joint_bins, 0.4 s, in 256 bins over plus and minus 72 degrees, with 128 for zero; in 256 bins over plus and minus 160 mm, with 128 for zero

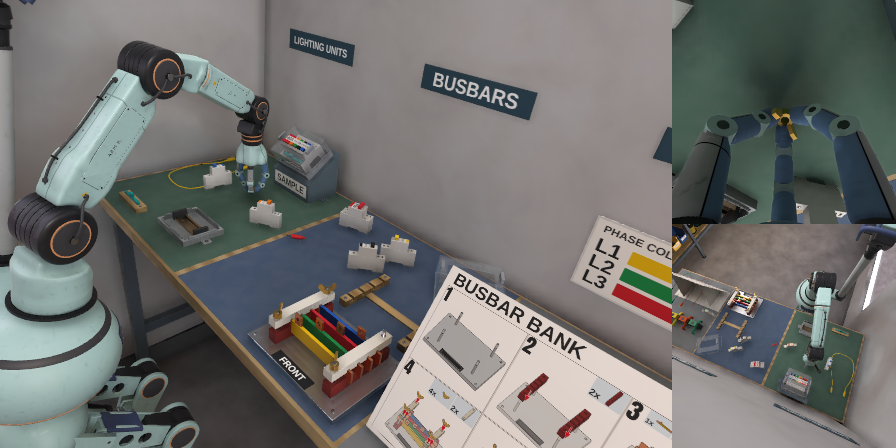R joints -16 26 83 -3 60 85, 518 147 35, 1 1 -100, 37 -93 0, 10, tips 0 -13 146, 14 7 147, -9 5 147. Torso joints 152. Base. Camera -172 -923 654, 61 61 -50, 74 -66 9

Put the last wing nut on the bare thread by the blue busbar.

130 119 122 128 143 109 0 128 128 128 128 128 128 128 128 128 128 128 128 128
